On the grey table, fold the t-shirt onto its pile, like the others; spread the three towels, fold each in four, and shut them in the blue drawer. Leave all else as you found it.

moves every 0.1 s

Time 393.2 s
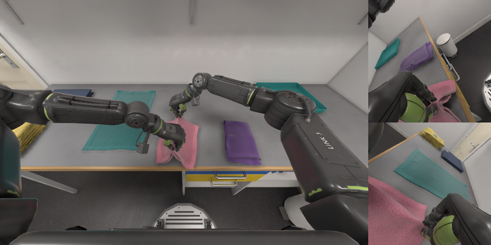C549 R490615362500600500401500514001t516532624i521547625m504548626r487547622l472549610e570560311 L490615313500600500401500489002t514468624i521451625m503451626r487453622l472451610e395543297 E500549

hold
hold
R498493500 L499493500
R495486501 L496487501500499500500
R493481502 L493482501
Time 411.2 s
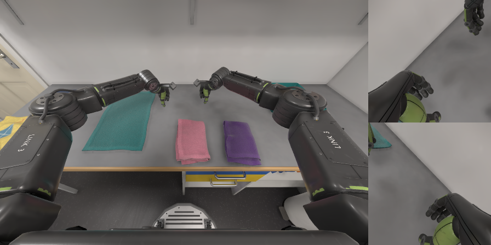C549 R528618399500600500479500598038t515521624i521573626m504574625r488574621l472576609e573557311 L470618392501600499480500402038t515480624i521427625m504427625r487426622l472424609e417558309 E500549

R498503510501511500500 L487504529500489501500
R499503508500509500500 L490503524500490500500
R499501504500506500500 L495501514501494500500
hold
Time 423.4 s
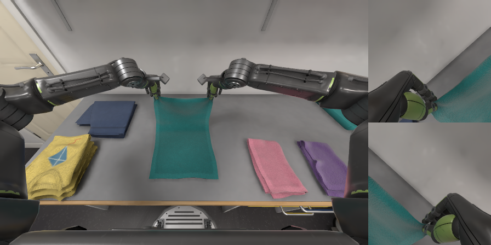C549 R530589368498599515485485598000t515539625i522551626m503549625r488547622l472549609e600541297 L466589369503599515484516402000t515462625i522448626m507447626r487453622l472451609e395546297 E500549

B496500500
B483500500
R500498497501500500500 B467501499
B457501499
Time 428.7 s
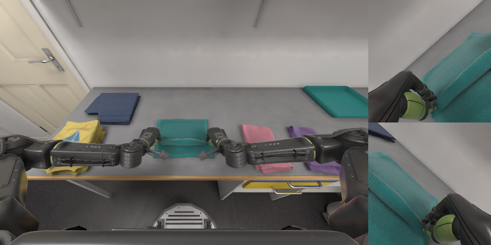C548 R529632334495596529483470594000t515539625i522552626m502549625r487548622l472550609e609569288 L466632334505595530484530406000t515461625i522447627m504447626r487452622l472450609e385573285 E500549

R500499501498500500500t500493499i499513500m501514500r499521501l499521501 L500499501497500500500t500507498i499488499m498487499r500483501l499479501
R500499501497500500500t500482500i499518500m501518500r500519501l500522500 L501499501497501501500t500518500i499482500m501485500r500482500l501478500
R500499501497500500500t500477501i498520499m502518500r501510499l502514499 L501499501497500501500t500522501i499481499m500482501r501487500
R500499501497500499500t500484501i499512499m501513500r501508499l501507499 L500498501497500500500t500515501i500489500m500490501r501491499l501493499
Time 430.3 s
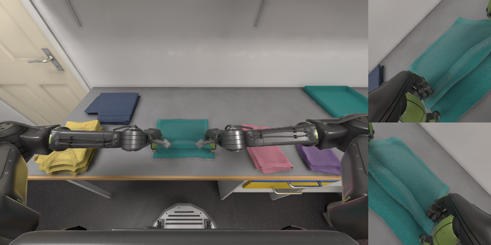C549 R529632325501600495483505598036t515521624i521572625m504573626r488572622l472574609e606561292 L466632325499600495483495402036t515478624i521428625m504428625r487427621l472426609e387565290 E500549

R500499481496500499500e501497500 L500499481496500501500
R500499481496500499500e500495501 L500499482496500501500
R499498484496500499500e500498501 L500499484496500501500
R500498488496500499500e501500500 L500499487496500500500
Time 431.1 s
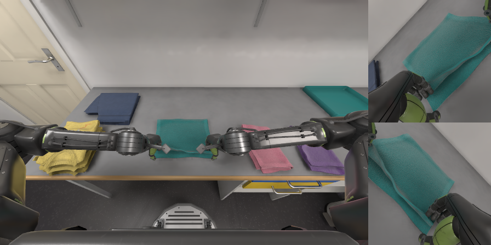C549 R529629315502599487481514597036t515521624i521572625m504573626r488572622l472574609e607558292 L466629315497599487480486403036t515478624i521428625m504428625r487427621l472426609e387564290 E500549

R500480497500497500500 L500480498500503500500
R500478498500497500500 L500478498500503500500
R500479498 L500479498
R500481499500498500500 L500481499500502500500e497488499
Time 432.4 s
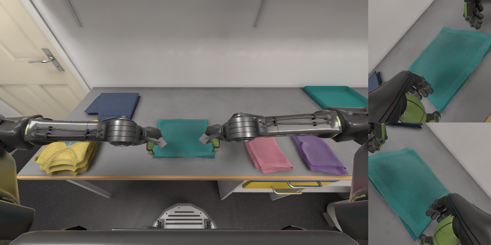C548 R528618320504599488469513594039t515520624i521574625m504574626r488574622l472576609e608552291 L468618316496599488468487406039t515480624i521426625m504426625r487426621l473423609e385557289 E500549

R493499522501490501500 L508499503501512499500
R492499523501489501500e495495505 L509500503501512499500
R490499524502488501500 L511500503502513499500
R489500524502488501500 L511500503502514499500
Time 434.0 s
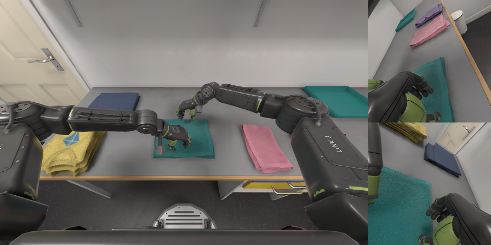C549 R500626365502600498406502534040t515520624i521574625m504575626r488574622l472576609e578561309 L494626320498600499405498470040t515480624i521426625m504426625r487425621l472423609e398558300 E500549

R483511514502482502500 L514511499501514498500
R490510508502485501500 L509509499501512499500
R496509503502489501500 L505509498501509499500
R499508501 L502508498500505499500
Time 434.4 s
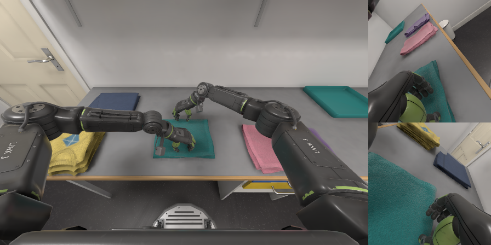C549 R496630369500600500401500514040t515520624i521574625m504575626r488574622l472576609e567568311 L497630320500600500401500486040t515480624i521426625m504426625r487425621l472423609e402560302 E500549

R500507500 L501507499
R501506500500500500500 L500506499
R501505500 L500506499
R500505499 L500506499e502501501
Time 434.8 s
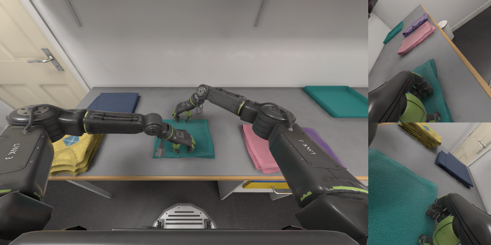C549 R496634369500600500401500514040t515520624i521574625m504575626r488574622l472576609e565571311 L497634320500600500401500486040t515480624i521426625m504426625r487425621l472423609e403562302 E500549

R500505499 L500505499
R501504499 L501504499
R501504499 L500504499
hold
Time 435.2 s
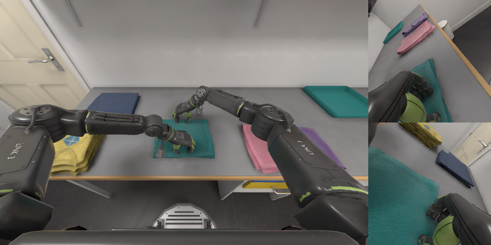C548 R496635370499600500401499514040t515519624i521574625m504574625r488574622l472576609e564572311 L497635320501600500401501486040t515480624i521426625m504426625r487425621l472423609e403563303 E500549

Rt499500500
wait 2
Rt500505500i500496500m500495500r500495500l500494500 Lt500495500i500505500m500504500r500504500l500504500
hold
Ri500496500m500495500r500495500 Lm500505500r500504500l500505500
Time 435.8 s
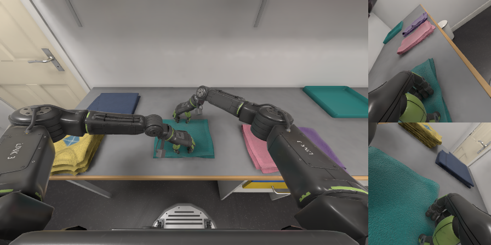C548 R496635370499600500401499514036t515521624i521572625m504571625r488570622l472571609e564572311 L497635320501600500401501486036t515479625i521429626m504429625r487429621l472427609e403563303 E500549

Rt500505500i500495500m500495500r500495500l500495500 Lt500494500i500505500m500505500r500504500l500505500
Rm500495500r500495500l500495500 Li500505500m500505500r500504500l500505500
Rt499505500i500495500m500495500r500495500l500495500 Lt500494500i500506500m500505500r500504500l500505500
R501503498t499506500i500495500m500494500r500494500l500495500 Lt500493500i500506500m500505500r500504500l500506500
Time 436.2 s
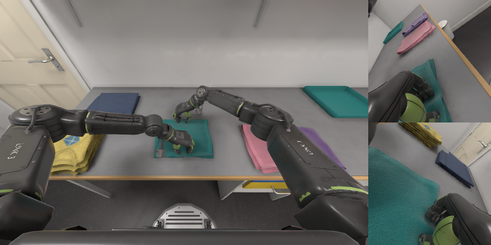C548 R496635370499600500401499514030t515522625i521568626m504567626r488564622l472565609e564572311 L497635320501600500401501486029t515477625i521433626m504433625r487433621l472433609e403563303 E500549

Rt499507500i500495500m500494500r500495500l500495500 Lt500493500i500507500m500505500r500504500l501506500
Rt500508500i500494500m500494500r500494500l500495500 Lt500492499i500507499m500506499r500504500l501506500
Rt500503499i500494499m500494499r500494500l500495500 Lt500496499i500508499m500506500r500504500l500506500
Rt500502499i500493500m500494500r500494500l500495500 Li500508499m500506500r500504500l500506500
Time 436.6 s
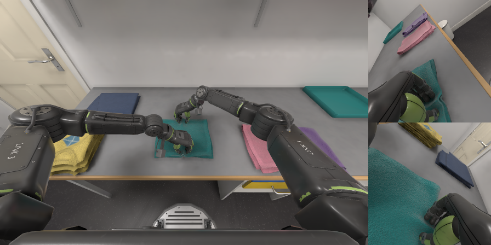C548 R496635370500600500401500514023t515524625i521562626m504561626r488557622l472559609e564572311 L497635320501600500401501486021t515474625i521439626m504439626r487438621l472441609e403563303 E500549

Ri500494500m500494500r500494500l500495500 Lm500505500r500504500l500506500
Ri500494500m500494500r500494500l501495500 L499503499i500508499m500506499r500504500l500506500
Ri500492499m500493499r500494500l501495500 Li500503499m500507499r500504500l500506500
Ri500492499m500493499r500494499l500495500 Lr500504500l500506500
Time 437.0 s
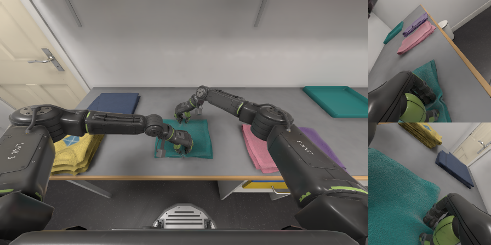C548 R495635370499600500401499514018t515523625i521556626m504555626r487550622l473553609e564572311 L498635320501600500401501486017t515474625i521442626m504443626r487443621l472448610e403563303 E500549

Ri500493499m500493499l500495500 Lm500506499r500504500
R502503499i500493499m500494500 Lm500507499r500504500
Ri500493498m500494499 Lr500505500
Rt501514498i499494498m500497499 Lt502480495i500510497m501506497l500497500
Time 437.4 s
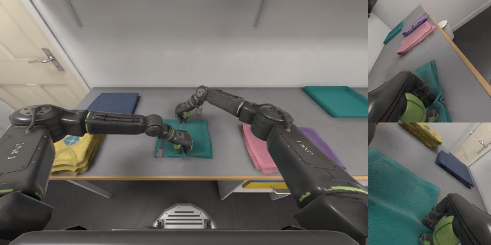C548 R495635370499600500401499514012t515523625i522550625m504549626r487547621l472549609e564572311 L498635320501600500401501486015t515474625i521442626m504446627r487449621l472451610e403563303 E500549

Rt503532491i498486494m501493496 Lt504463486i499518493m501510494r500503500l500498500
Rt505546480i497479489m501489493 Lt506454476i498524488m501513492r500502500
Rt505547476i497476487m501487492 Lm501513493r500502500
Rt505545476m500486492 Li498523488r500502500l500501500
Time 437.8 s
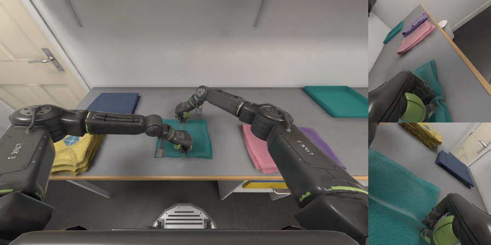C549 R496635370499600500401499514003t516531624i521549625m505549625r487547622l472549609e564572311 L498635320501600500401501486000t515461622i522446624m502448625r487451622l472449610e403563303 E500549

Ri497476487 Lt506463479i497523489r500502500l500502500
Rt505545476i497475486m501485492 Lm504514494
Ri497474486 Lt506463478i498524488m504515493
Lt507462478i497525488
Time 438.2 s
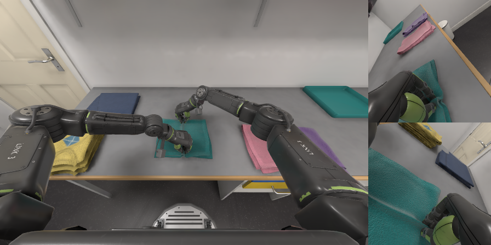C548 R496635370499600500401499514002t516532624i521549625m503549626r487547622l472549609e564572311 L498635321501600500401501486000t515461622i521447625m502448626r487452622l472451610e403563303 E500549

Rt505546475 Lm504515493
Lt506461477m503516492
Lt506460477
Li497525487m502517491
hold
Lt506459476
hold
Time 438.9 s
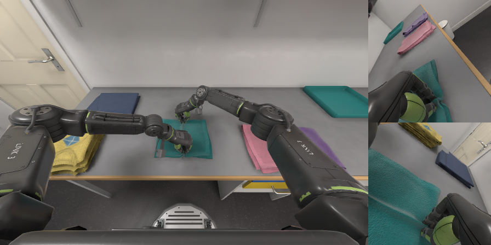C548 R496635370499600500401500514002t516532624i521549625m503549626r487547622l472549609e564572311 L497635321501600500401501486000t515462623i521448626m504449627r487452622l472451610e403563303 E500549

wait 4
Li497526487
hold
hold
R501501499e499498501 L499500498t506458475
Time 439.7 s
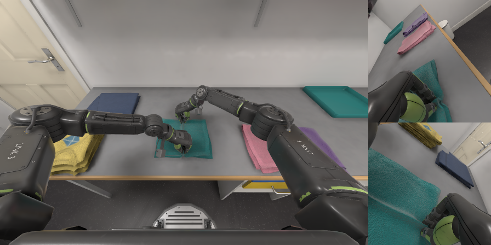C549 R496635370499600500401499514002t516532624i521549625m503549626r487547622l472549609e564572311 L497635321501600500401501486000t515462624i521449626m504449627r487452622l472451610e403563303 E500549

R501498499e501494501 L499497497
R501494499e501496501 L499493497i497526486
R501489499 L500489498
R501485498 L500485498
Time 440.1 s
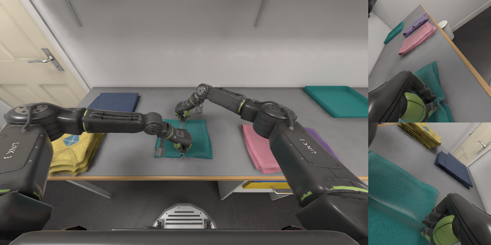C549 R496632369500600500401500514002t516532624i521549625m503549626r487547622l472549609e565569311 L497632320500600500401500486000t515462624i521449626m504449627r487452622l472451610e403561302 E500549

R501482498 L500482498
R501480497 L500480497
R501478496 L500479495
R501477495 L500478495
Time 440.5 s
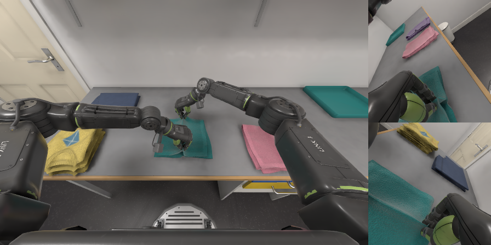C549 R496623368500600500401500514001t516532624i521549625m503549626r487547622l472549609e568565311 L497623319500600500401500486000t515462624i521449626m504449627r487452622l472451610e401557302 E500549

R501477495 L499477494
R501478495 L499478494
R500481495e503487501 L499482495e498488499
R500488497 L500489497
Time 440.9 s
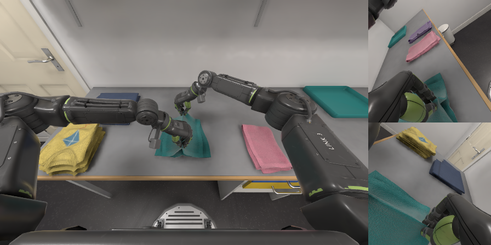C549 R496615366500600500401500514001t516532624i521549625m503549626r487547621l472549609e571560311 L496615317500600500401500486000t515462624i521449626m504449627r487452622l472451610e400552301 E500549

hold
R501500499
hold
hold
hold
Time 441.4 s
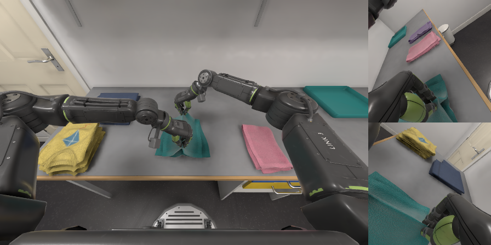C549 R496615366500600500401500514001t516532624i521549625m503549626r487547621l472549609e571559311 L496615317500600500401500486000t515462624i521449626m504449627r487452622l472451610e399551301 E500549

R501505500 L501505499
R501512501 L501512500
R500516501 L501516501
R500516501 L501518502
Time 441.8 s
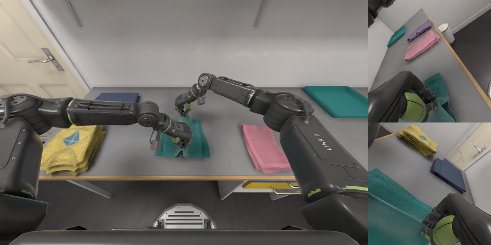C549 R496619367500600500401500514001t516532624i521549625m503549626r487547621l472549609e570562311 L497619318500600500401500486000t515462624i521449626m504449627r487452622l472451610e400554301 E500549

R500517501 L501518501
R500517501 L501517500
R500516500 L501516500
R500514500 L501516500
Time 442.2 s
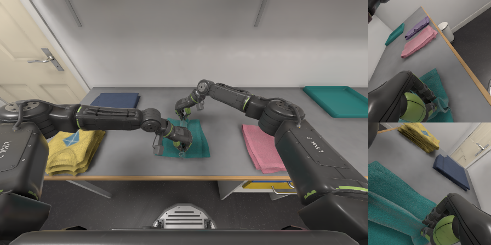C549 R496627368500600500401500514001t516532624i521549625m503549626r487547621l472549609e568567311 L497627318500600500401500486000t515462624i521449626m504449627r487452622l472451610e401559302 E500549

R500513499 L501513499
R500511500 L500511499
R500509500 L500509499
R500507499 L500508499
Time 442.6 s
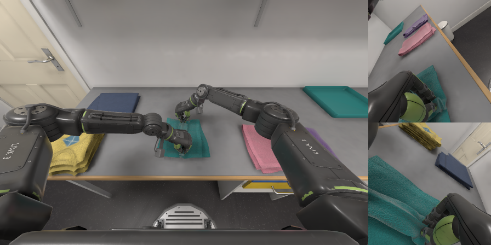C549 R496632368500600500401500514001t516532624i521549625m503549626r487547621l472549609e567570311 L497632319501600500401501486000t515462624i521449626m504449627r487452622l472451610e402562302 E500549

L500506498
Lm501517491
R501503500
hold
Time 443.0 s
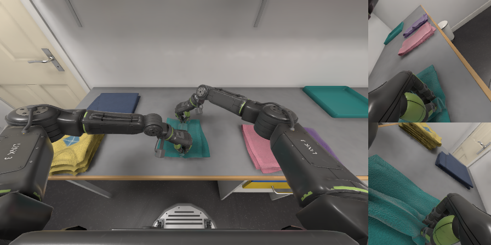C548 R496633368500600500401500514001t517532624i521549625m503549626r487547621l472549609e566570311 L497633320501600501401501486000t515462624i521449626m504449627r487452622l472451610e402562303 E500549

Lt506459477i497525487l500499500
Lt503472487i498513494m500505496r499491502l498492502
Lt500503500i500487501m500488499r499478502l497478502
R501503499 L500504498t500527501i500474500m500470499r500466500l500467500
L500503498t501533501i501472499r501473499l501474499e501499501
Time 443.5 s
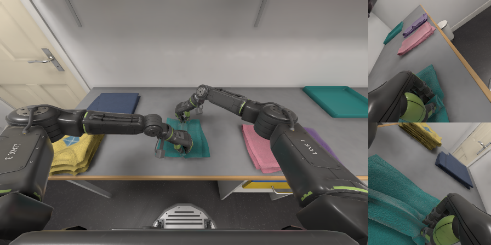C548 R496633368500600500401500514001t516532624i521549625m503549626r487547621l472549609e566570311 L497633319500600500401500486012t514464623i520438627m504437626r486433624l469431612e402563303 E500549

Lt502535500i501476498m501478498r502483497l502485498e500496501
Lt501523498i500488499m500489499r501492498l502493498
Lt500507499i500496500m500495500r500497499
Lt499496500l501497499
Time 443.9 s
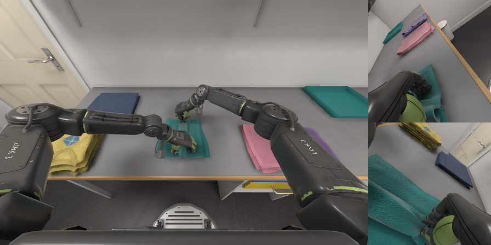C549 R496633368500600500401500514001t516532624i521549625m503549626r487547621l472549609e566570311 L497634319500600500401500486070t515500623i521415625m504415625r488415621l472414609e403561303 E500549

Lt500487501i500506500m500503500r500506501l500505500
L500500500t501474499i500513499m500508499r500507501
Lt502466495i500519497m500512498r500507500l500507500
Lt501478497i500514498m500511499r500508500l500507500
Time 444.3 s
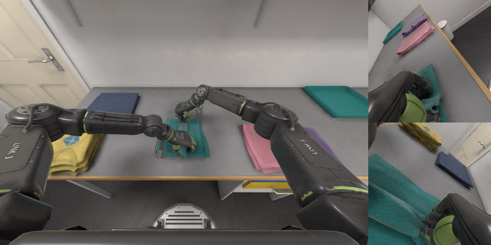C549 R496633368500600500401500514001t516532624i521549625m503549626r487547621l472549609e566570311 L497634319500600500401500486035t516475623i521427624m504422624r488421622l472419609e403562303 E500549

L501500499t500493499i500509500m500509500r500511500l500511500
Lt499504502m500507501r500512500l500511500
Lt499506502m500506501r500510500l500510500
Lr500507500l500507500
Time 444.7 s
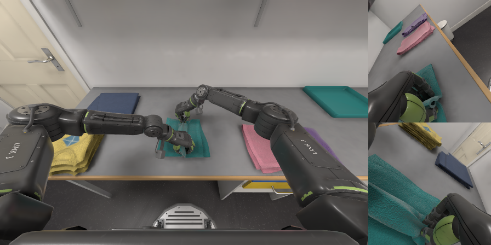C549 R496633368500600500401500514001t516532624i521549625m503549626r487547621l472549609e566570311 L497634319500600500401500486020t516469623i521436624m504432625r487434622l472432609e403562303 E500549

Lt500503501i500501500m500504500r500506500l500506500
L500499499t500503501
Li500501501r500503500l501503500
Lr500502500
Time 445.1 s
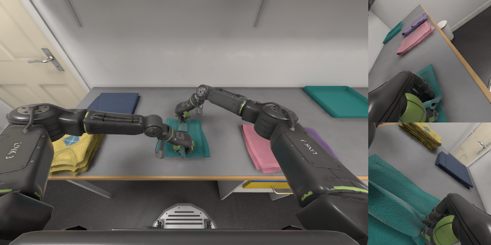C549 R496633368500600500401500514001t516532624i521549625m503549626r487547621l472549609e566570311 L497634319500600500401500486021t515472624i521437625m504436625r487440622l472438609e403562303 E500549

L500498499m500501500r500502500l500502500
Li500501500m500502500r500502500l500502500
Lr500502500
hold
Lm500501500r500502499l500501500
